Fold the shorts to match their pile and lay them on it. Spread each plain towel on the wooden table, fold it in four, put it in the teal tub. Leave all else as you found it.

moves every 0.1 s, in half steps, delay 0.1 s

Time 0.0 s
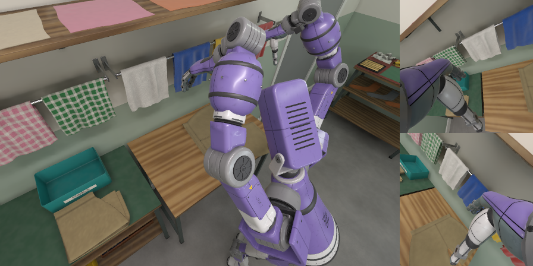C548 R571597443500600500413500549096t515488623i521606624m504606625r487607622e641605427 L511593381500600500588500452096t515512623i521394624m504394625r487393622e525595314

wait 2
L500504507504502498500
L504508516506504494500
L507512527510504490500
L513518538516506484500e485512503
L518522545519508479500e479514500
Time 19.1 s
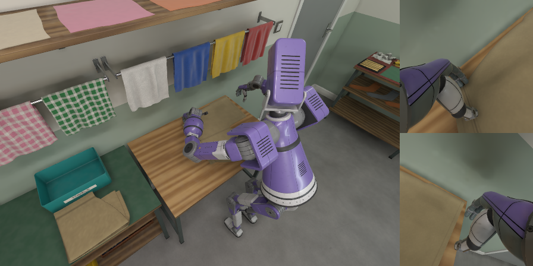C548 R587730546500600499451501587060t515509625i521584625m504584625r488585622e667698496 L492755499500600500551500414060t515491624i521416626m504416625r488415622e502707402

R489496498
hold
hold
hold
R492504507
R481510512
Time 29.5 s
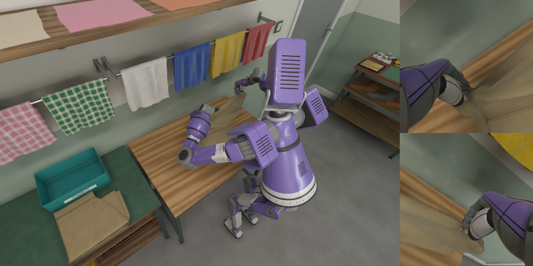C548 R578711531501600499440501580000t516544622i520560626m504558625r487553622e658697499 L506730476501600499560498420000t512453621i521441626m502441626r487449622e496704389

B479526472
B475530467
B473533464
B473534463
B473533464
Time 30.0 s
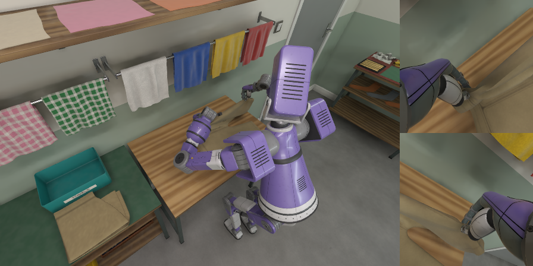C548 R589710515500600499449501586000t516544622i520560626m504558625r487553622e665697475 L512730468501600499551499414000t512453621i521441626m502442626r487449622e491704383

B474531466
B478527471
B483521477
B487515483
B493508490
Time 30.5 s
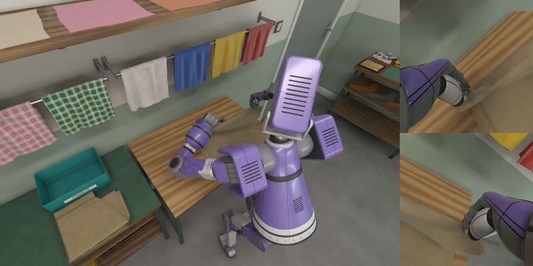C548 R598710496500600499460501592000t516544622i520560626m504558625r487553622e669697447 L516730459501600499540499408000t512453621i521441626m502442626r487449622e485704377

Rr500499500
hold
hold
hold
hold
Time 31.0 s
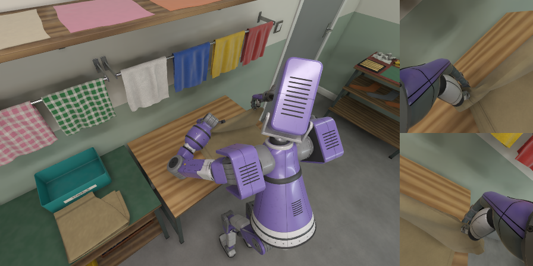C548 R600710494500600499461501592000t516544622i520560626m504558625r487552622e669697444 L517730459501600499538499408000t512453621i521441626m502442626r487449622e485704376

hold
hold
hold
hold
R504504493502500501500 L502502497502500501500
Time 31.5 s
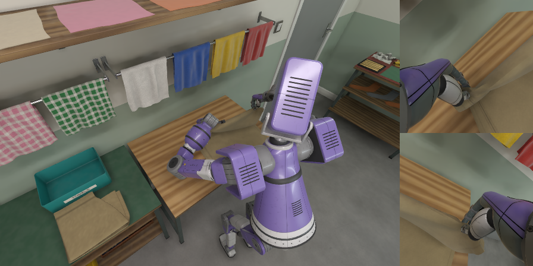C548 R599710494500600499461501592000t516544622i520560626m504558625r487552622e669697443 L516730458501600499538499408000t512453621i521441626m502442626r487449622e485704376

R506510485503498502500 L504506493503498502500
R511514477505498503500 L505508487503498502500
R515518470505498503500 L507510483505496503500
R518524464508496502500 L508512482509496505500
R520526461510496503500 L509514480509496505500
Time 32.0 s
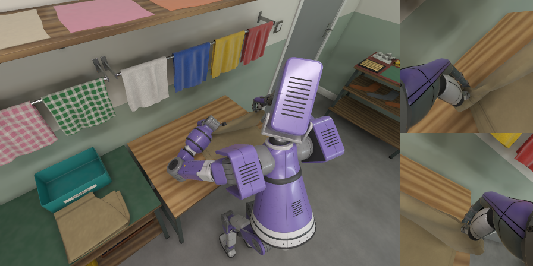C548 R602713489498600502460497592000t516544622i520560626m504558625r487552622e675698438 L518731456499600502540502408000t512453621i521441626m502442626r487449622e485705374

R521526459509496505500 L510514478510496503500
R520526461507496504500 L510514478509496505500
R520528461508496502500i500476489 L509516480509496505500
R519530463510496503500 L508516482507496504500
R518530464509496505500 L508518482507496504500
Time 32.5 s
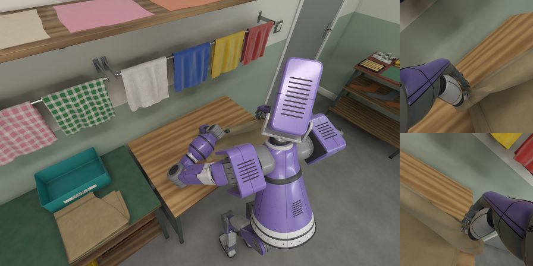C548 R607721479495599511457488589000t516544622i520560626m504558625r487552622e689695426 L520735451495599511543512411000t512453621i521441626m502441626r487449622e485709367

R517532466509496505500t504530483m500488495 L510518483509496505500
R515536470509498505500 L509518484510496506500
R513538473510498506500 L509520484510498506500
R513540473510498506500t504530483 L508522486510498506500
R513542473510498506500i498475489 L508522486512498507500
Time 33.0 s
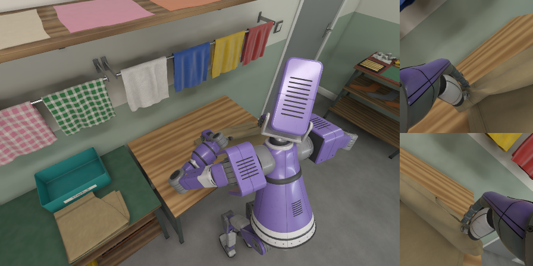C548 R611730470489597520455477586000t517544622i521560626m503558625r487552622e698691412 L523740447490598519545522413000t512453621i521441626m502441626r487449622e487713362

R513544473510498506500e510520434 L508522486513498505500
R513544473511500504500e507522432 L508524486511498504500
R512544475511500504500t503531482r500499500e497528429 L507524488510498506500
R512544475510498506500e493528424 L507522488510498506500
R511542477510498506500e491524428 L507522488510498506500
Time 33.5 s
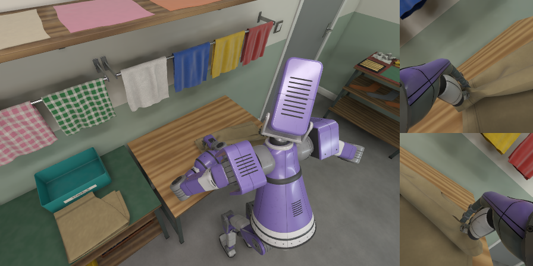C548 R614742463484594530455466583000t518545622i524560626m503557625r487552622e700697394 L524746443484594530545534417000t512453621i521441626m502441626r487449622e489716355

R511536481509500505500m501488494 L507520488509498505500
R509526484507500504500 L507514492507500504500
R507520488 L505510496505500503500
R503512495502500501500 L501504498
R501504498
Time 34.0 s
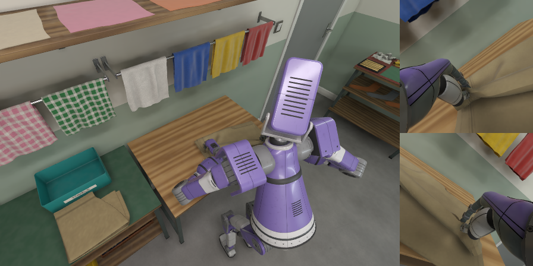C548 R617750458480591537456458579000t518545622i524560626m503556625r487551622e697702379 L526751441479591537544542421000t512452621i521441626m502441626r487449622e492719351

hold
hold
R496494507 L499498502
R491486516 L497496505
R488478525498498499500 L494492510498500499500e493492512
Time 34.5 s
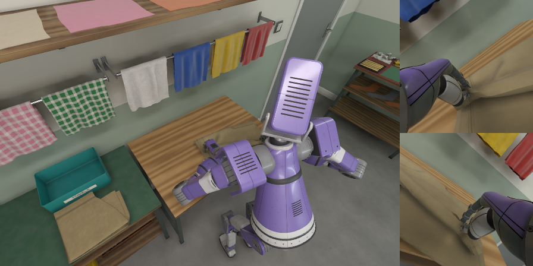C548 R616750459480591537456458579000t518545622i524560626m503556625r487551622e697702379 L526751441479591537544542421000t512452621i521441626m502441626r487449622e492719351

R484472532497498498500 L492488514497500498500
R481468537497500498500 L491486516497500498500
R479464541497500498500 L493484517497500498500
R479462544497500498500 L493482517497500498500
R478464543495500497500 L491484516497500498500
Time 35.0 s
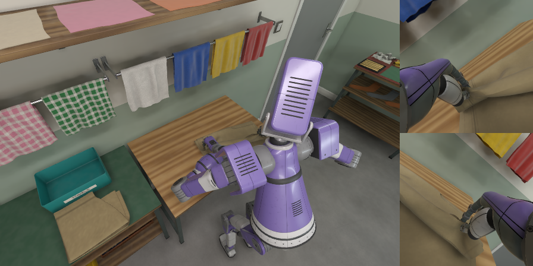C548 R612742468481592535455460580000t518545622i524560626m503556625r487551622e698701394 L524747445481592534545539420000t512452621i521441626m502441626r487449622e490717355

R478462543 L490482517497500498500
R480464542497500498500 L491484516495500497500
R479462544497500498500 L493484517
R478462543497500498500 L492482518498500496500
R478462543497500498500 L491484516498500496500
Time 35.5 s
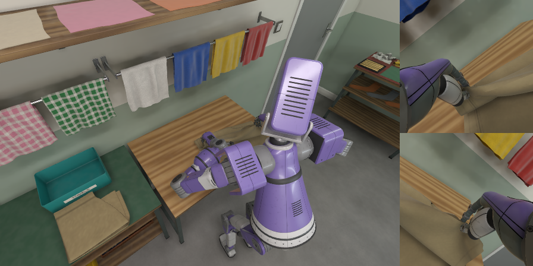C548 R606733479483594531454465582000t518545622i524560626m503556625r487551622e694699412 L522743449482593531545535418000t512452621i521441626m502441626r487449622e489716359

R478462543497498498500 L491484516497500498500
R478462543496498500500 L491484516497500498500
R478462543496500500500 L492484518497500498500
R478464543497500498500 L490484517497500498500
R478462543497500498500 L491484516497500498500e492488521
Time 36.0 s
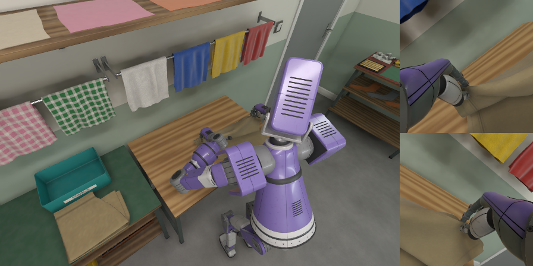C548 R600722491485595527453469583000t518545622i524560626m503556625r487551622e686700425 L520739454485595528546532417000t512452621i521441626m502441626r487449622e488714364

R479462541497500498500 L493484517497500498500e492486521
R480464542 L491484516497500498500
R480466539498500499500 L492484514497500498500
R481470533497500498500 L493488512497500498500
R488476525 L494490510
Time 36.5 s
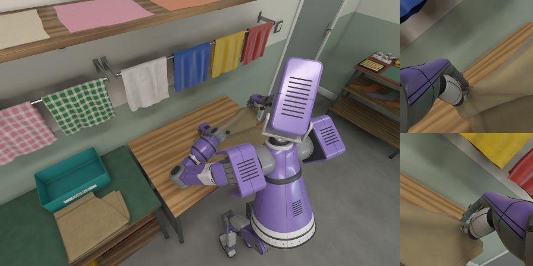C548 R594713502486596524452473584000t518545622i524560626m503556625r487551622e675700437 L517735458487596524547528416000t512453621i521441626m502441626r487449622e487711368

R492484518 L498492508498500499500
R496490511500500500500 L500496504
hold
L498500499
R501500498
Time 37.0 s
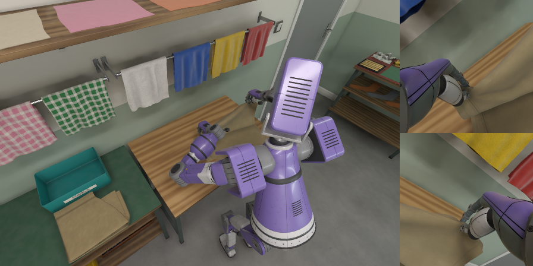C548 R592709506487597523452474584000t518545622i524560626m503556625r487551622e670699441 L517733460487597523547526416000t512453621i521441626m502441626r487449622e487710370

hold
hold
R503506495 L501502498
R506512490502500501500 L503506495502500501500
R510518483503500502500 L505508491
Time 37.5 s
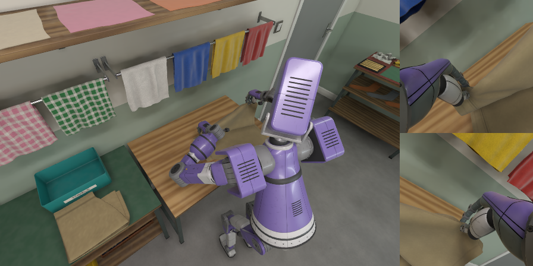C548 R592709506487597523452474584000t518545622i524560626m503556625r487551622e671699441 L517733459487596523547526416000t512453621i521441626m502441626r487449622e487710370

R513524478503500502500 L506510490503500502500
R516530472503500502500 L507512488505500503500
R517532471503500502500 L508514486
R518534469503500502500 L508514486503500502500
R517534471505500503500e536496465 L507514488505500503500
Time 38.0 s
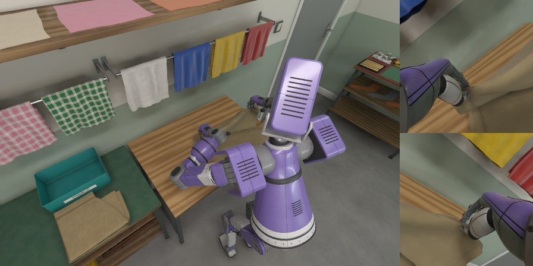C548 R596716500486595526453470583000t518545622i524560626m503556625r487551622e678701433 L518736457486596526547530417000t512452621i521441626m502441626r487449622e488712367

R517532471e533496466 L507514488505500503500
R517532471502500504500e528500463 L507512488505500503500
R517534471504500505500e528500460 L508514486
R518534469503500502500e527500462 L508514486503500502500
R517534471504500500500e524500463 L508514486505500503500
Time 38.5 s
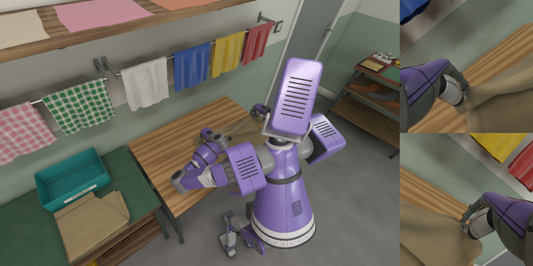C548 R601726492482594530454465582000t518545622i524560626m503556625r487551622e687701423 L520740453483594530546534418000t512452621i521441626m502441626r487449622e489714363

R517534471503500502500 L507514488505498503500
R517534471503502502500 L507514488505500503500
R518534469505502503500 L508516486503500502500
R518534469505500503500 L508514486503500502500
R517534471503500502500 L508514486505500503500
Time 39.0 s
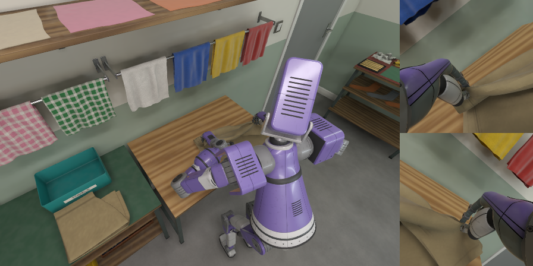C548 R605735483481592534455461580000t518545622i524560626m503556625r487551622e692702412 L522744450481592534545539420000t512452621i521441626m502441626r487449622e490716359

R517534471503500502500 L508516486505500503500
R517534471505500503500 L508516486503500502500
R518534469505500503500 L507514488505500503500
R517534471503500502500 L507514488505500503500
R516532472503500502500 L507514488503500502500
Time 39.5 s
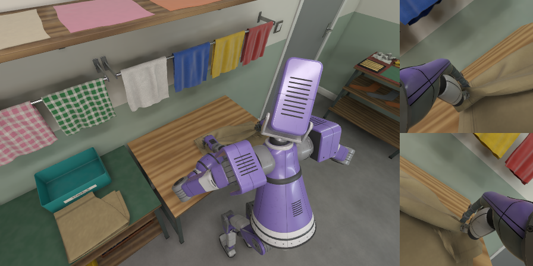C548 R610744475478590538456456578000t518545622i524560626m503556625r487551622e695704397 L524748446479590538544544422000t512452621i521441626m502441626r487449622e491718355

R514528476503502502500 L506512490503500502500e501502494
R511522481 L505510491e499500497
R508516486502500501500 L503506495502500501500
L502502497i499526488
hold
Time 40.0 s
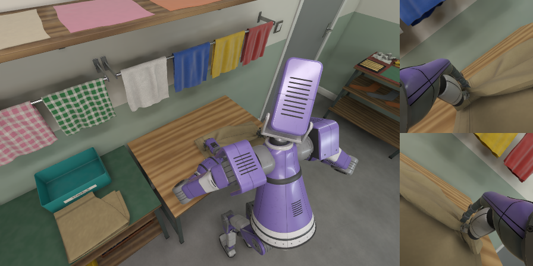C548 R613750469477588541457453577000t518545622i524560626m503556625r487551622e694707386 L526750444477588541543547423000t512452621i521441626m502441626r487449622e492719353

R500500500 L500500500
hold
hold
R504500498
R506500494498500499500 L501500498498500499500
R509502489497500498500 L501500498497500498500
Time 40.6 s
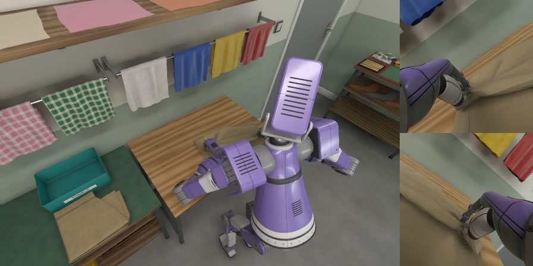C548 R614751469477588541457453577000t518545622i524560626m503556625r487551622e694707385 L526751444477589541543546423000t512452621i522441626m502441626r487448622e492719353

R511502485495500497500 L501500498495498497500
R512500484493500496500 L501500498493498496500
R513500485494500494500 L501500498493500496500
R513502485494500494500e515476506 L501500498493500496500
R512502484495500497500 L501500498495500497500
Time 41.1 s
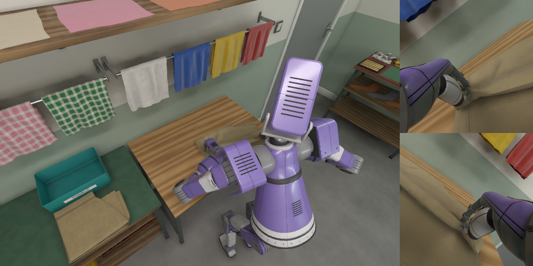C548 R617751465480591536456459580000t518545622i524560626m503556625r487551622e697703385 L526751443480591536545541420000t512452621i522441626m502441626r487448622e492719353

R510500490495500497500 L501500498497500498500
R508500493 L498500499497500498500
L498500499
hold
hold
hold
